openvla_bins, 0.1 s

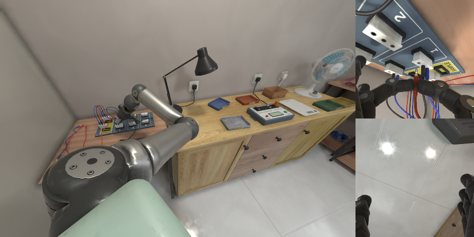R 482 553 197, 0 79 62, -71 -44 56, 126, tips 0 -75 145, 23 74 147, 0 74 147, -23 74 147. L -363 11 769, -56 41 72, -46 57 -68, 1, tips 0 12 129, 23 -77 145, 0 -7 131, -23 -77 146. Base. Head 45 38. Camera 552, 0 -79 -62

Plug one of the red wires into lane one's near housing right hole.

128 128 128 128 128 128 255 128 128 128 128 128 128 128 128 128 128 128 128 126 129 128 128 128 128 0 128 130 129 128 128 128 128 127 130 128 128 128 128 128 128 128 128
